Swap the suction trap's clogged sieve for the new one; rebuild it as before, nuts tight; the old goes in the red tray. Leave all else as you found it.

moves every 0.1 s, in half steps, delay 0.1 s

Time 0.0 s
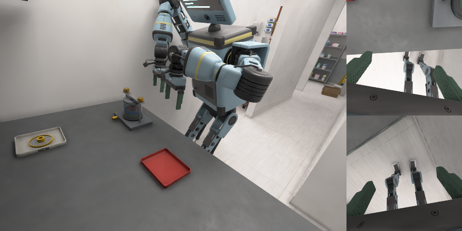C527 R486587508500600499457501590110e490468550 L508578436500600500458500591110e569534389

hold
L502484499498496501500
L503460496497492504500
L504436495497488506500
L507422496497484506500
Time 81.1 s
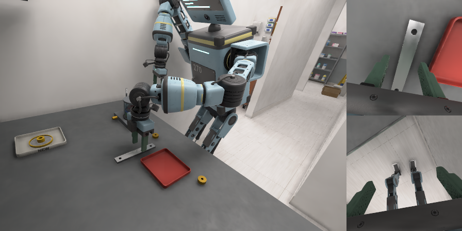C527 R486587508500600499457501590110e490468550 L478606390500600500569500428052e555543396

L483426557500436500500
L481428562500422500500e479470507
L481434562502412499500e476470510
L482436559502408499500
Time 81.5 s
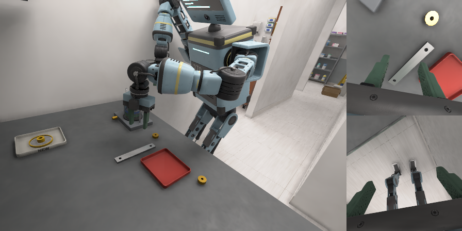C527 R486587508500600499457501590110e490468550 L474590402500600500596500471052e552537396

L484440556500408500500
L483444554500406500500
L484454551500406500500
L486464550500408500500e474482516
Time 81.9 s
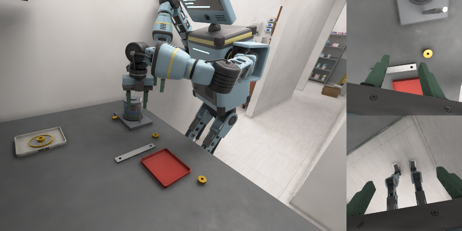C527 R486587508500600499457501590110e490468550 L470577415500600500591500541052e546533399

L486478550500408500500e477486517
L484488551500408500500e476496519
L484494551501408502500e475502520
L483502554501406502500e475504520
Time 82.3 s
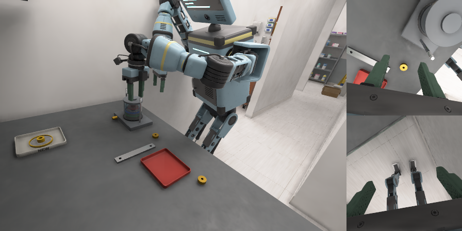C527 R486587508500600499457501590110e490468550 L467572426500600500544500590052e541530403

L483502554500406500500
L483502557500408500500
L481500562501412502500
L482504564501418502500
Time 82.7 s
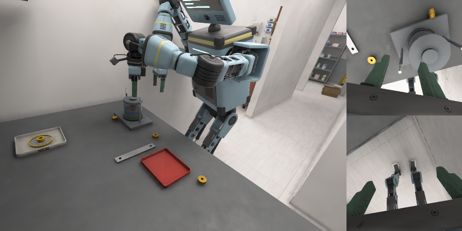C527 R486587508500600499457501590110e490468551 L463573439500600500475500597052e534531409

L483510557500434500500e473502530
L486518546500452500500
L492512527500474500500
hold
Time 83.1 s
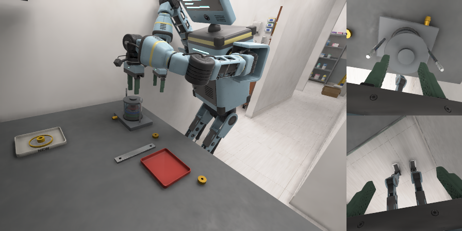C527 R486587508500600499457501590110e490468551 L460575450500600499435500576052e528532415

hold
hold
L499522498
L499542498501500502500
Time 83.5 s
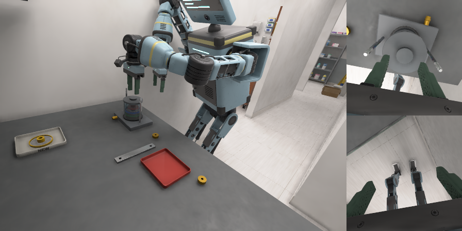C527 R486587508500600499457501590110e490468551 L459575450500600500434500576052e527533416

L501544497
L499530498
L500516500
hold
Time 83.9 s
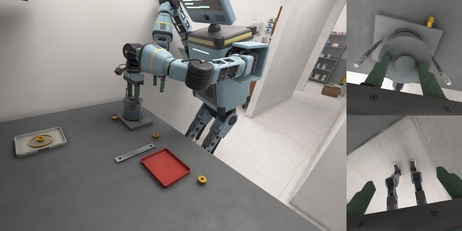C527 R486587508500600499457501590110e490468551 L459584450500600500434500575052e528537415

hold
L500502500500500500460
L500502500500500500460
L500500500500500500460
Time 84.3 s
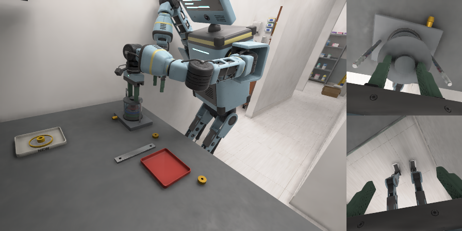C527 R486587508500600499457501590110e490468551 L459584450500600500434500575038e528537416

L500498500500500500490
L500496500500500500490
L500482500500500500490
L500466500
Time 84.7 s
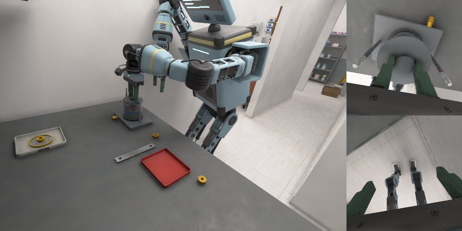C527 R486587508500600499457501590110e490468551 L459583450500600500434500575035e528537416

L500448500
L504438498
L515444490
L530458475e523476472
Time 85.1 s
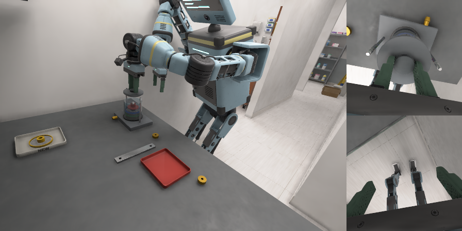C527 R486587508500600499457501590110e490468551 L460572450499600500434500576035e528533416

L550476458e546474451
L568488444e565478439
L578498438e575492436
L581502435e581502439
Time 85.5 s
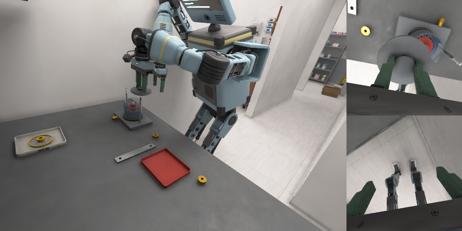C527 R486587508500600499457501590110e490468551 L475567438499600500434500576035e542527402

L581510435e585510446
L579514436e588510453
L575534437e589516459
L573548441
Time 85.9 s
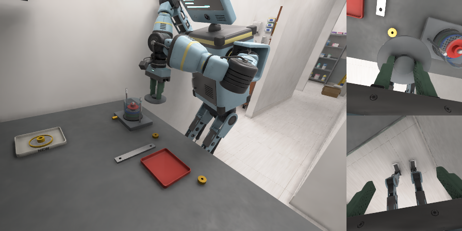C527 R486587508500600499457501590110e490468550 L492572424499600500434499576035e562530392

L571554442
L569554443
L569554443
L569554443
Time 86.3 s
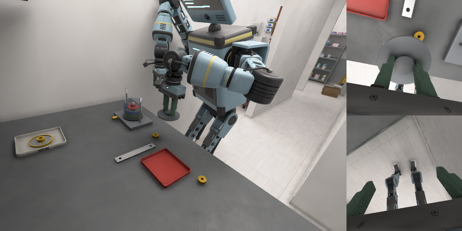C527 R486587508500600499457501590110e490468550 L506582412499600500434500576035e577534387

L569554443
L568554444
L565556447
L559560453
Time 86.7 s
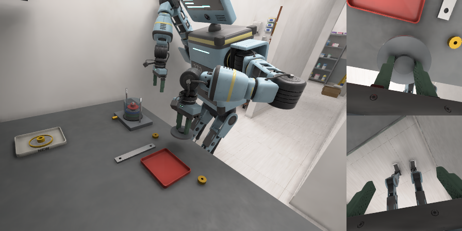C527 R486587508500600499457501590110e490468550 L521595400499600500434500575035e595535386

L540558468
L520556483
L506544494
L502530499
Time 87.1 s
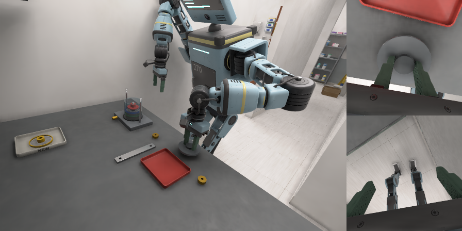C527 R486587508500600499457501590110e490468550 L529607394500600500434500575035e604536387

L501516502
hold
hold
hold
L500500500500500500518
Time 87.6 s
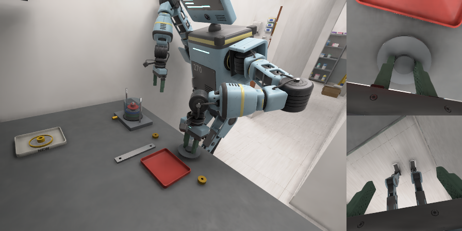C527 R486587508500600499457501590110e490468550 L529610394499600500434500575035e604538387

hold
hold
hold
L496484502500500500484
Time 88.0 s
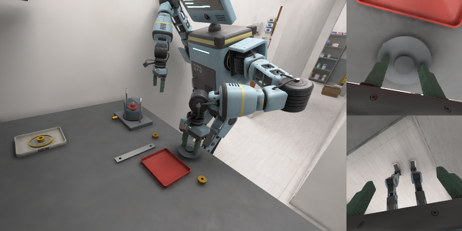C527 R486587508500600499457501590110e490468550 L529610394499600500434500575053e604538387

L492456506
L478438518
L455438535
L438442549
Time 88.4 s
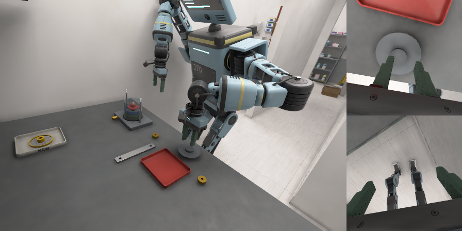C527 R486587508500600499457501590110e490468550 L525600397499600500434500575037e603536387

L431446557e419500497
L429448558e412496501
L429448558e411496507
L427448559e407492513
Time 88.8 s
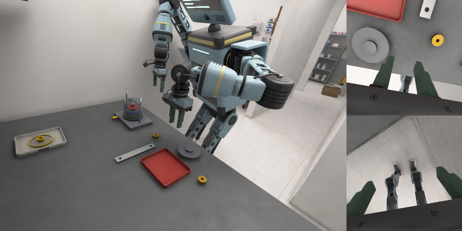C527 R486587508500600499457501590110e490468550 L510588409500600500434500575037e586537386

L428450561
L427450559
L427450559
L425460563
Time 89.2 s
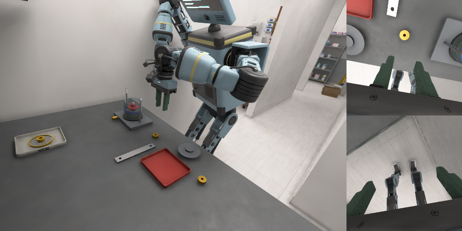C527 R486587508500600499457501590110e490468551 L492576424500600500434500575037e561534392

L421476564
L419490565
L417498566e417488557
L421502564
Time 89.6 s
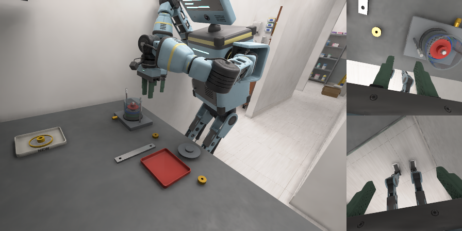C527 R486587508500600499457501590110e490468551 L476572437500600500434500575037e546532400

L425504560
L440518550
L459530533
L479530516
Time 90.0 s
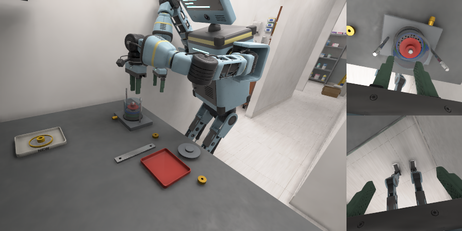C527 R486587508500600499457501590110e490468550 L460576449500600500434500576037e529532415

L493516504
hold
hold
hold
L499524503
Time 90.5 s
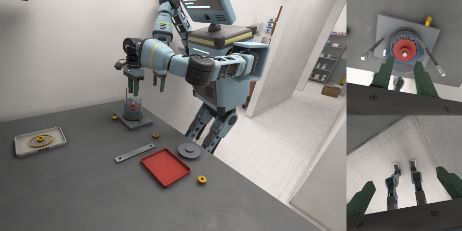C527 R486587508500600499457501590110e490468550 L460578450500600500434500575037e528533416

L499546503
L498556501
L500552500
L501542502e502514499
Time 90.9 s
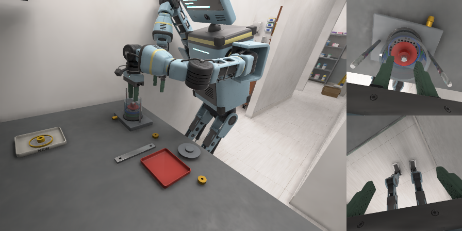C527 R486587508500600499457501590110e490468550 L459586450500600500434500575037e528538416

L500530500
L499516498
hold
L500500500
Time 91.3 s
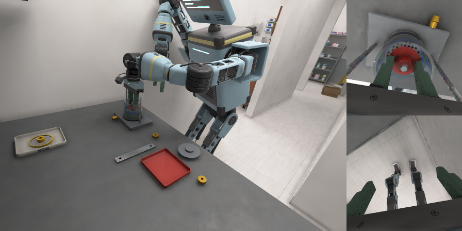C527 R486587508500600499457501590110e490468551 L459593450500600500434500575037e529540416

L501500502500500500463
hold
hold
hold
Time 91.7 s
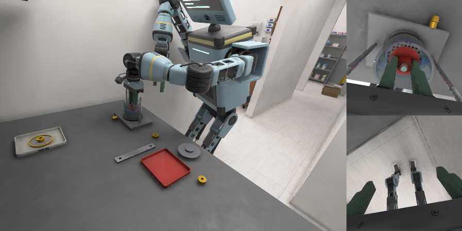C527 R486587508500600499457501590110e490468551 L459593450500600500434500575024e529540416

L500496500
L500480500
L500460500
L500450500
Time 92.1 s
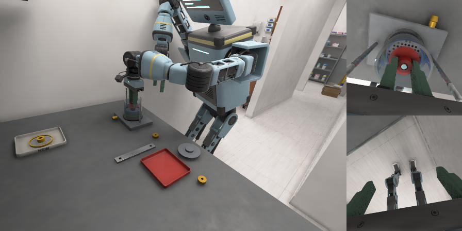C527 R486587508500600499457501590110e490468551 L459590450500600500434500575024e529539416

L500446500
L502440499
L507434496
L522444491
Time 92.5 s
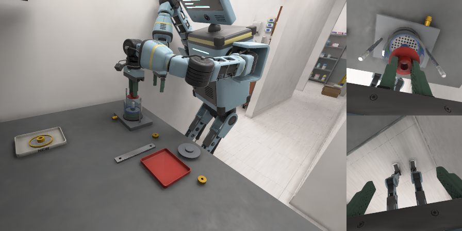C527 R486587508500600499457501590110e490468551 L460577450499600500434500576024e528534415

L540460486
L562478476e545490453
L581492469e560498443
L588506465e570508440
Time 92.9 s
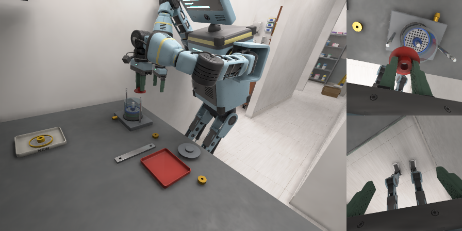C527 R486587508500600499457501590110e490468551 L470570446499600499434500576024e534530409

L587522468501500497500
L572546473
L559572478
L549588481
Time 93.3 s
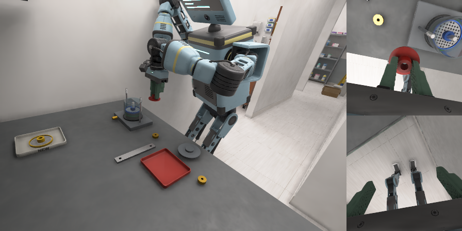C527 R486587508500600499457501590110e490468551 L488577440500600500434500575024e549534397

L545594483
L540596486
L532592488e538532491
L520582491e525526496
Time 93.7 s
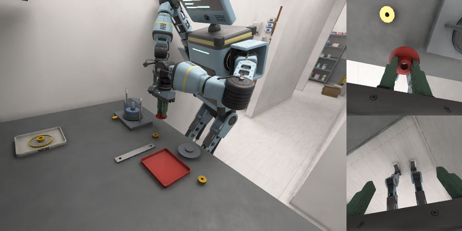C527 R486587508500600499457501590110e490468551 L497598436500600500434500575024e560543393

L510568497e512524501
L504550498
L500530500
L500516500
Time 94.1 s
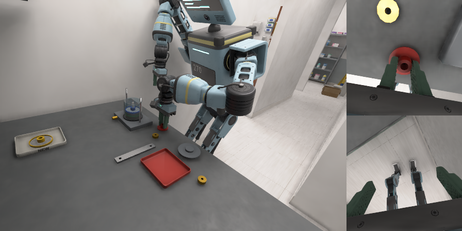C527 R486587508500600499457501590110e490468551 L499612436500600500434500575024e564549393

hold
hold
hold
L500502500500500500513
hold
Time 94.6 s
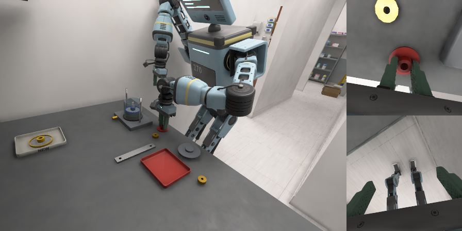C527 R486587508500600499457501590110e490468551 L499612436500600500434500575024e564549393

hold
hold
L499484498
L497456499
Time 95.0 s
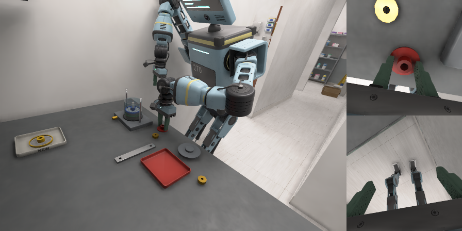C527 R486587508500600499457501590110e490468551 L499612436500600500434500576037e564550393

L492432502
L486418507
L476412510
L468408512e464458508
